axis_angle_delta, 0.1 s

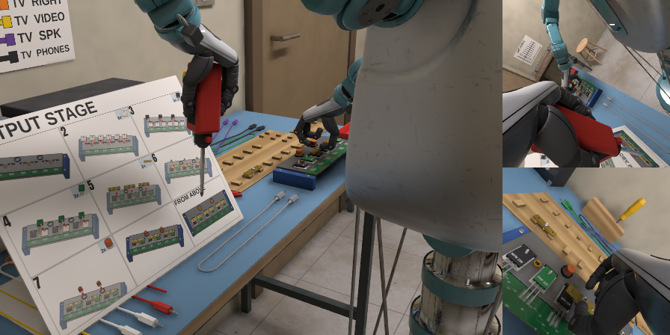R 461 -90 44, 7 -2 -100, 92 38 6, 12, tips 17 28 107, 17 66 108, 7 43 73. L 287 303 247, 17 3 -99, -18 98 0, 35, tips 2 -13 123, 22 -61 125, 3 -66 126. Base. Camera -370 697 453, 75 -54 -37, -59 -81 -1

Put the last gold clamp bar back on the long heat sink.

right position: 0.8 3.2 1.4; rotation: 0.99 0.16 0.00 0.7; gripper: 1.3; thumb: 0.0 0.0 0.0; index: 0.0 0.0 0.0; middle: 0.0 0.0 0.1
left position: 0.0 0.0 0.1; rotation: 0.75 -0.66 0.09 0.1; gripper: 2.0; thumb: 0.5 -2.5 -0.4; index: -0.1 1.2 -0.5; middle: 0.0 0.9 -0.3
base: 0.0 0.0 0.0
